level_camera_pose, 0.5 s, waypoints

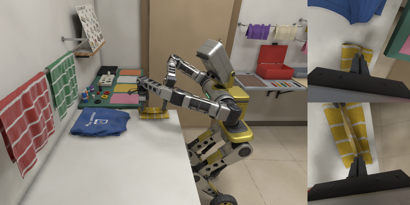R 85 692 1197, -17 98 -1, -4 0 100, 3. L -64 693 1180, 0 100 0, -3 0 100, 4. Base. Camera 1526, 1 48 88, 100 -2 0
R521673549483598499496500600003 L484673545500600500497500600004 B500500500

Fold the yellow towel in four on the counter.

R521679552483599499497500600001 L484679547500600500497500600000
